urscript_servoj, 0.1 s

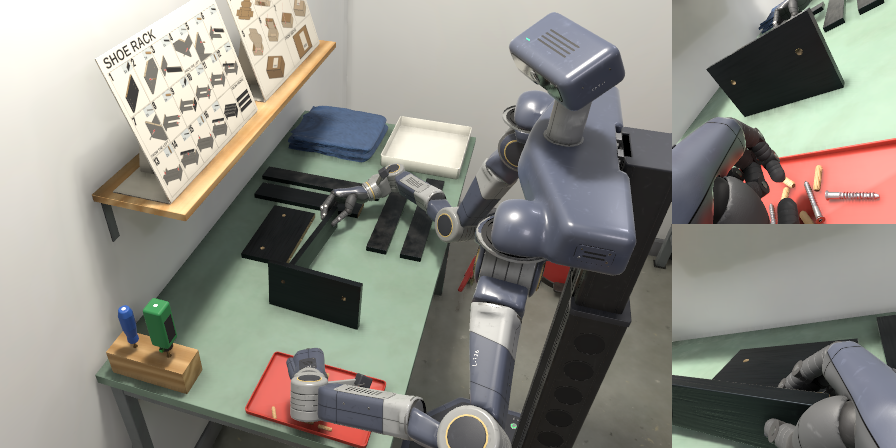R joints 15 27 34 57 59 -81 -40, 560 -268 49, 18 82 -54, 97 -6 23, 9, tips 17 39 123, 21 64 125, 4 61 125, -12 59 121, -28 59 110. L joints 86 66 -109 85 122 -55 -80, 408 272 53, 3 -26 -97, -45 86 -24, 7, tips 18 -31 106, 18 -63 108, 6 -44 74, -10 -40 66, -21 -39 60. Torso joints 610. Base. Camera 131 1002 1093, 24 -75 -62, -95 -31 0
servoj([0.2658, 0.4739, 0.5910, 0.9886, 1.0310, -1.4212, -0.6933]) # right
rq_move(232) # right
set_thumb([0.017, 0.039, 0.123]) # right
set_index([0.021, 0.064, 0.125]) # right
set_middle([0.004, 0.061, 0.125]) # right
set_ring([-0.012, 0.059, 0.121]) # right
set_little([-0.028, 0.059, 0.110]) # right
servoj([1.4927, 1.1510, -1.8969, 1.4904, 2.1247, -0.9660, -1.4043]) # left
rq_move(236) # left
set_thumb([0.018, -0.031, 0.106]) # left
set_index([0.018, -0.063, 0.108]) # left
set_middle([0.006, -0.044, 0.074]) # left
set_ring([-0.010, -0.040, 0.066]) # left
set_little([-0.021, -0.039, 0.060]) # left
set_torso([0.610])
set_base([0.000, 0.000, 0.0000])

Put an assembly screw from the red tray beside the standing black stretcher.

servoj([0.2613, 0.4701, 0.5905, 0.9857, 1.0258, -1.4118, -0.6895]) # right
rq_move(255) # right
set_thumb([0.020, 0.082, 0.095]) # right
set_index([0.020, 0.036, 0.112]) # right
set_middle([0.005, 0.044, 0.117]) # right
set_ring([-0.011, 0.052, 0.118]) # right
servoj([1.3711, 1.1970, -1.9025, 1.4226, 2.1394, -1.0620, -1.4156]) # left
set_middle([0.006, -0.043, 0.074]) # left
set_ring([-0.010, -0.040, 0.065]) # left
set_base([0.000, 0.000, 0.0004])
